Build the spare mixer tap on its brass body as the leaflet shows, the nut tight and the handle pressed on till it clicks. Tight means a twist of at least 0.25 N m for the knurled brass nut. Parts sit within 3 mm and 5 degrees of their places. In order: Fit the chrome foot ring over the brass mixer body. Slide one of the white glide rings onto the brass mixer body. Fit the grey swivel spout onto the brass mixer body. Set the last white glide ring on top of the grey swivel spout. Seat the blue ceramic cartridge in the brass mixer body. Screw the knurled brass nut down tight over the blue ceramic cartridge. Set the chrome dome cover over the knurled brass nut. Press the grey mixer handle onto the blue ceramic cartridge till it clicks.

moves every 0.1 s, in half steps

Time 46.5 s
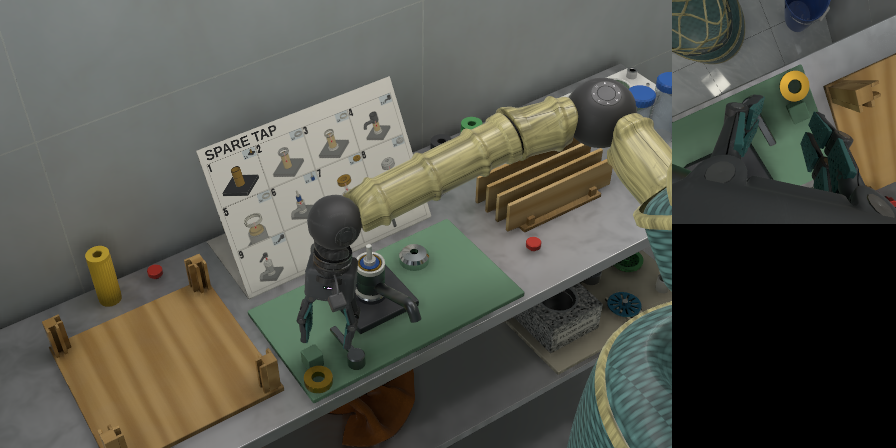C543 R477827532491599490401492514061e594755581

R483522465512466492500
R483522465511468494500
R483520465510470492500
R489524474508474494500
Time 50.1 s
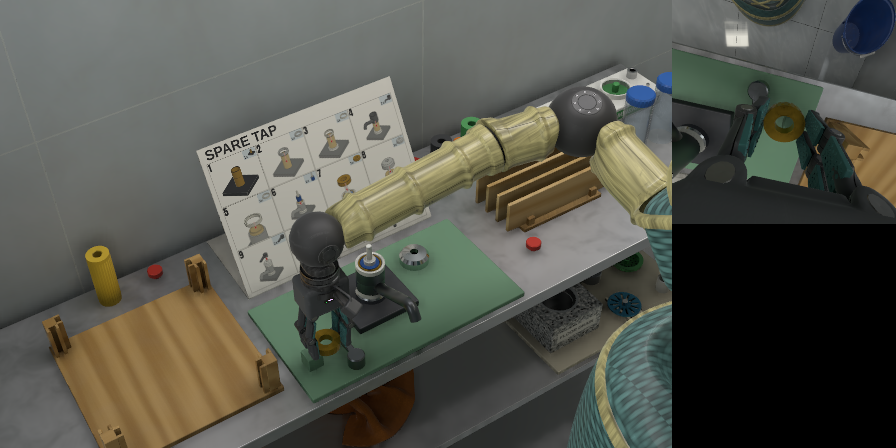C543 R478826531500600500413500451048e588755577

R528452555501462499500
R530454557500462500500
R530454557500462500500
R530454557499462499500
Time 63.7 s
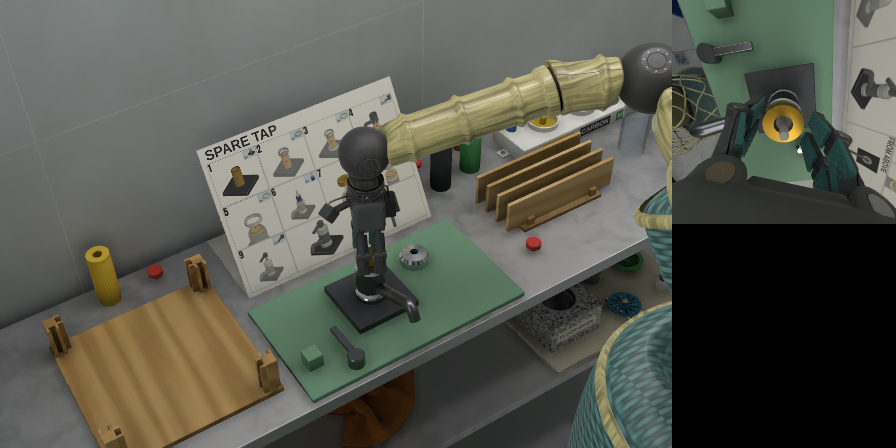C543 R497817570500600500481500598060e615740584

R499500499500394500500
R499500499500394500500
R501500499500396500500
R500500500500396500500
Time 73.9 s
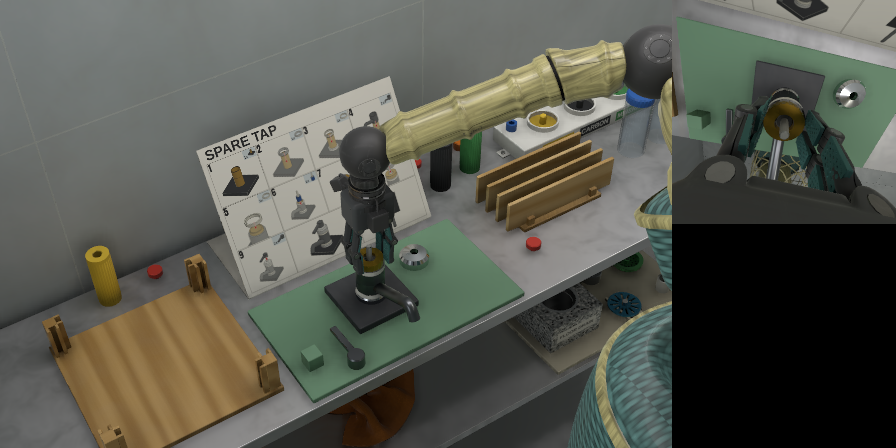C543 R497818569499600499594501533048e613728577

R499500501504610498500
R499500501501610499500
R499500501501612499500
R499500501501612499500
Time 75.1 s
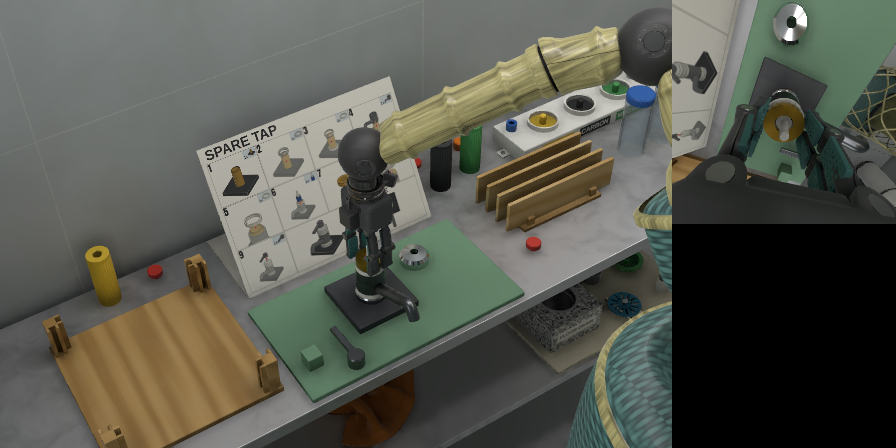C543 R497818570500600500559500419047e607711562

hold
R500500500500504500513
hold
hold
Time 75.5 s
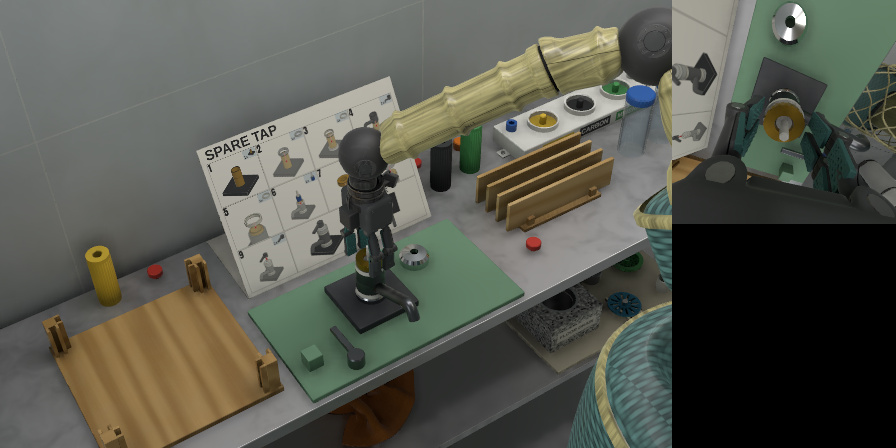C543 R497818570500600500558500419060e607711562

hold
R501498499501492499500
R501498499500454500500
R500500500500414500500
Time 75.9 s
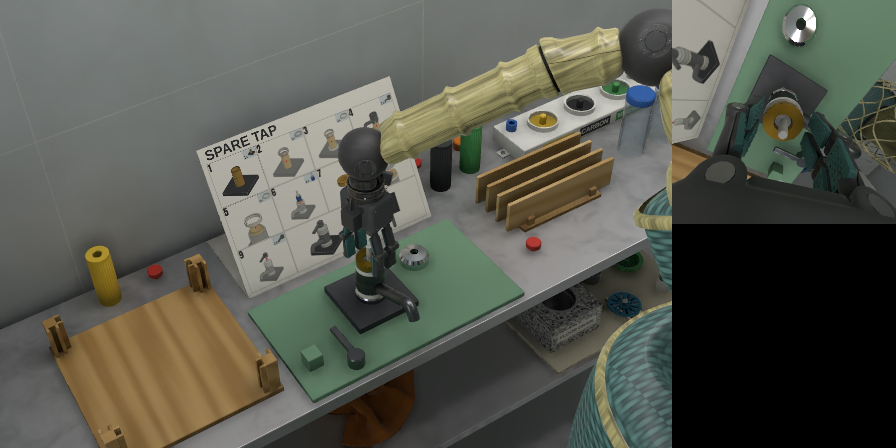C543 R497817569500600500575500434060e608712564

R499502501500394500500
R499500501499390499500
R499498499499390499500
R500500500500390500500
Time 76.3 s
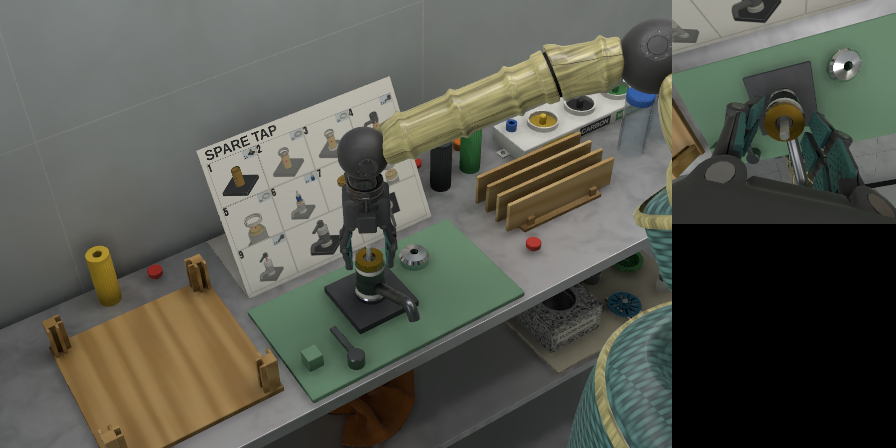C543 R497817570500600500599500511060e611723573

R500500500500388500500
R500500500500390500500
R499500499500392500500
R499500499499392499500
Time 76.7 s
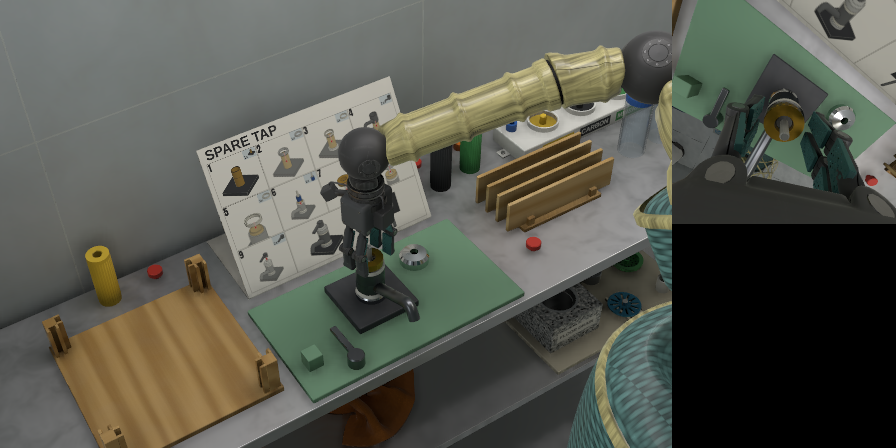C543 R497818570500600501560500580060e614732580

R500500500499392499500
R500500500500394500500
R500500500500394500500
R500500500500394500500
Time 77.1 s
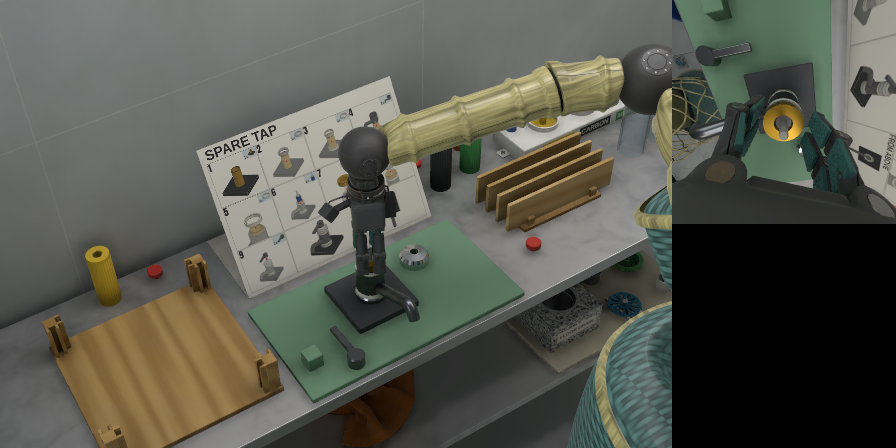C543 R497817570500600500484500599060e615741585

R499500499499396499500
R500500500500396497500
R500500500500426500500
R500500500500468500500
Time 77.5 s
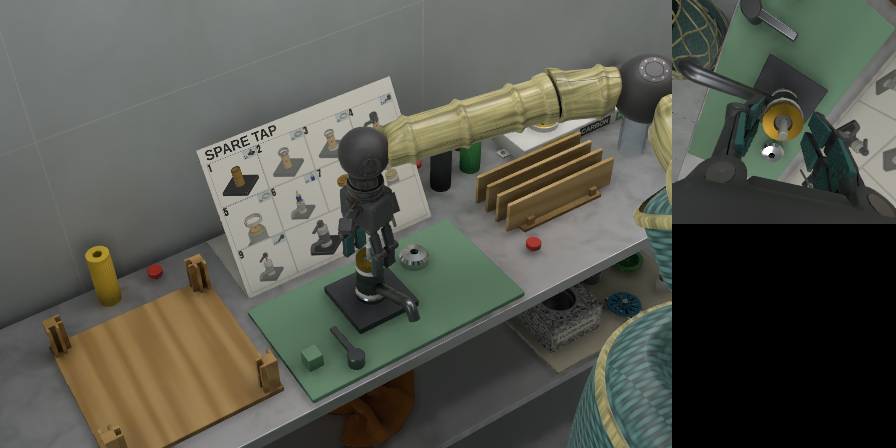C543 R497818570500600500429500571060e616748587

hold
R500500497500500500478
hold
R500500500
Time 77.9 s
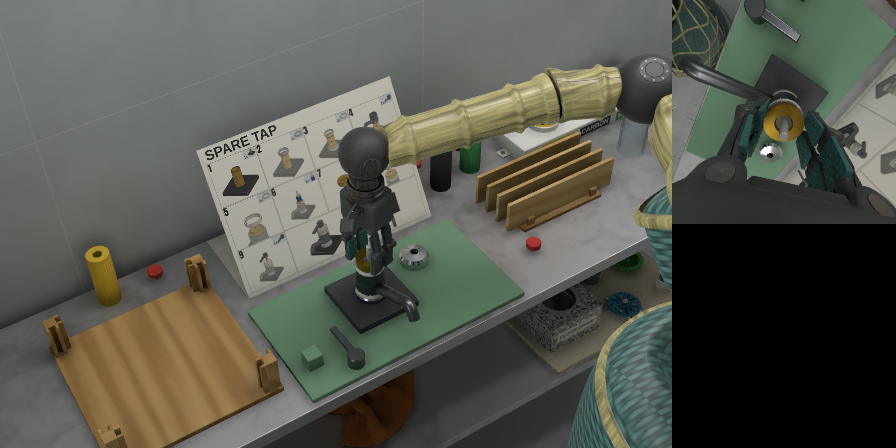C543 R497818570500600500429500570048e616748588

hold
hold
R500500500500518500500
R500500500500540500500
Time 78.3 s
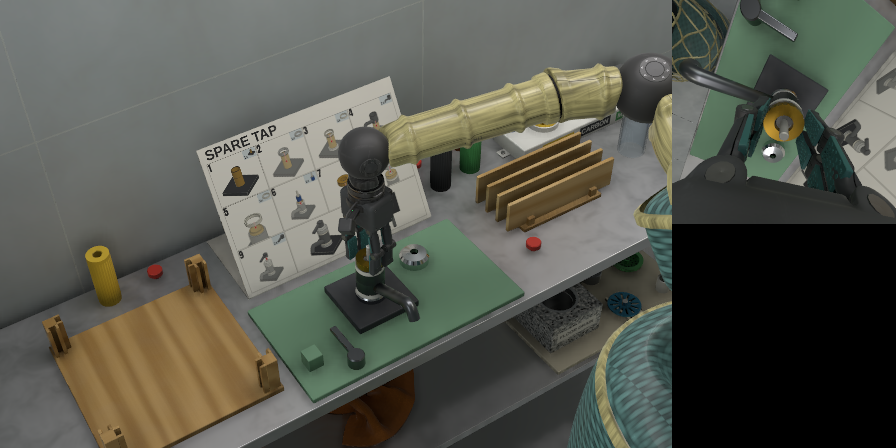C543 R497818570500600500435500576047e616747587

R500500500500536500500
R500500500500520500500
hold
hold
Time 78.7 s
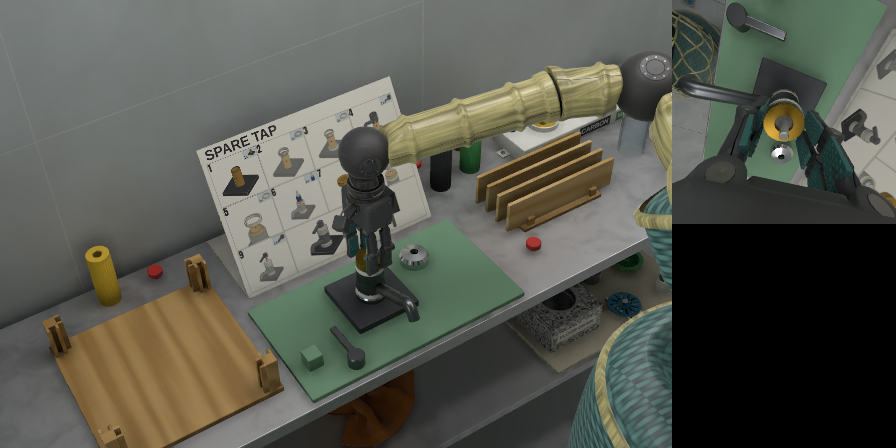C543 R497818570500600500444500583047e616746587

R500500500500526500500
R500500500500546500500
R500500500500536500500
hold
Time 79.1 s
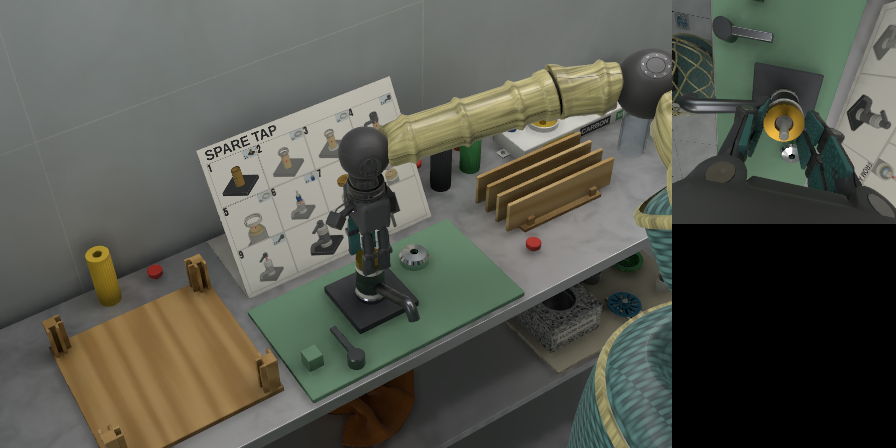C543 R497818570500600500461500592047e616744586

hold
R500500500500506500519
hold
hold
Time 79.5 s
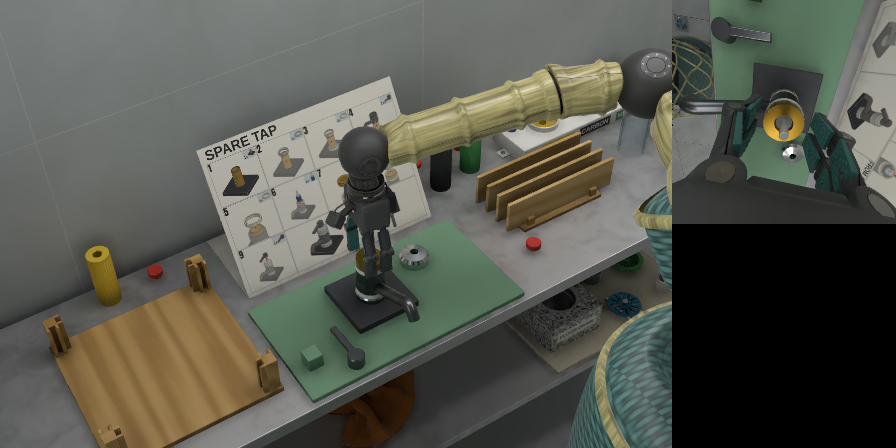C543 R497818570500600500463500593067e616744586

hold
R499496499
R499480499
R500458500
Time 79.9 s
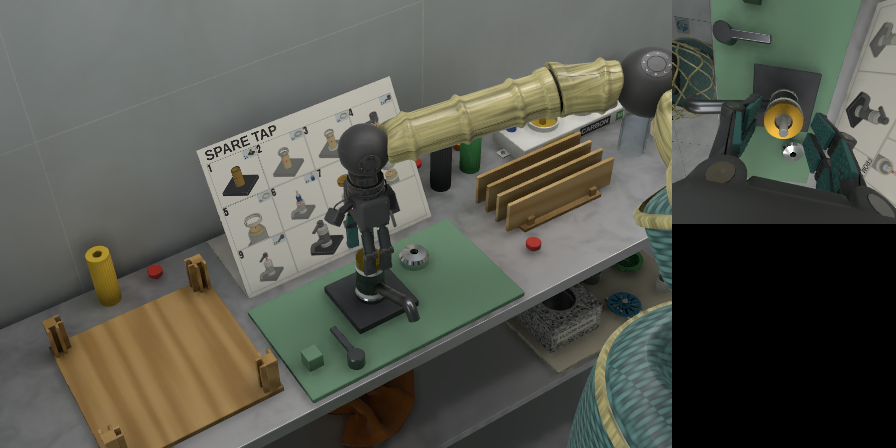C543 R497815570500600500463500593066e616743586

R501432501501502501500
R504418504501504501500
R513432515499512510500
R523460529499520518508
